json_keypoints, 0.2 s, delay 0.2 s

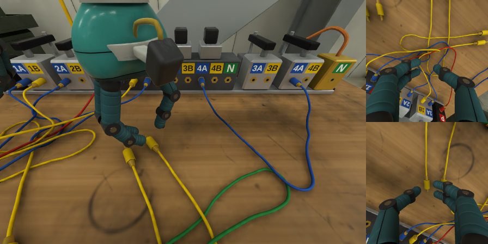R 338 56 55, -1 0 -100, -64 77 0, 24, tips 0 -21 145, 12 20 146, -12 21 146. L 343 274 121, -1 1 -100, -53 85 1, 25, tips 0 21 145, 12 -20 146, -12 -21 146. Base. Head 0 43. Camera 191 0 203, 73 0 -68, 0 -100 0
{"right": {"points": [339.0, 55.6, 175.4, 352.4, 38.8, 55.3, 324.2, 72.8, 55.5], "thumb": [0.0, -20.8, 144.9], "index": [11.5, 20.0, 146.3], "middle": [-11.5, 21.0, 146.0]}, "left": {"points": [343.5, 273.2, 241.4, 330.7, 292.8, 121.6, 354.5, 255.0, 121.2], "thumb": [0.0, 21.3, 145.3], "index": [11.5, -20.0, 146.3], "middle": [-11.5, -21.0, 146.2]}, "base": [0.0, 0.0, 0.000], "head": [0.001, 0.751]}

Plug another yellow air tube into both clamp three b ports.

{"right": {"points": [338.1, 55.1, 159.7, 351.5, 38.0, 39.5, 323.3, 72.6, 39.8], "thumb": [0.0, -20.6, 144.9], "index": [11.5, 20.1, 146.2], "middle": [-11.5, 20.9, 146.0]}, "left": {"points": [343.5, 273.5, 241.5, 330.7, 293.2, 121.7, 354.7, 255.2, 121.4], "thumb": [0.0, 20.9, 145.2], "index": [11.5, -19.9, 146.2], "middle": [-11.5, -21.4, 146.3]}, "base": [0.0, -0.2, 0.000], "head": [0.002, 0.750]}
